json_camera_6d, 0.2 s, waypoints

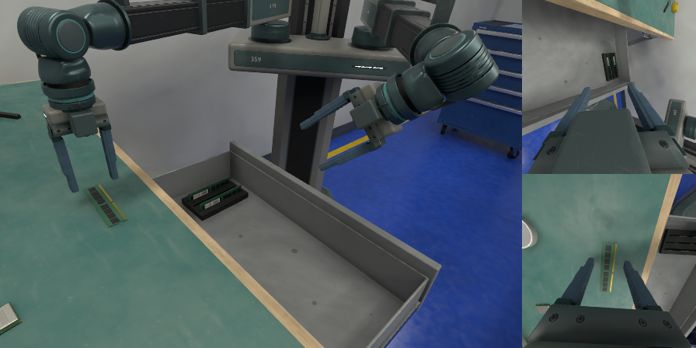R -297 7 570, -5 84 53, 75 -32 58, 56. L 100 -52 568, -64 35 69, -40 -91 9, 70. Camera 1229, 5 -84 -54
{"right": {"position": [-0.297, 0.007, 0.570], "rotation": [-0.661, -0.430, 0.616, 0.749, -0.320, 0.580], "gripper": 0.056}, "left": {"position": [0.100, -0.052, 0.568], "rotation": [-0.659, 0.221, -0.719, -0.402, -0.911, 0.088], "gripper": 0.070}}

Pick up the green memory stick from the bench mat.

{"right": {"position": [-0.297, 0.013, 0.573], "rotation": [-0.661, -0.429, 0.616, 0.749, -0.320, 0.580], "gripper": 0.056}, "left": {"position": [0.099, -0.048, 0.571], "rotation": [-0.658, 0.221, -0.720, -0.398, -0.914, 0.083], "gripper": 0.070}}
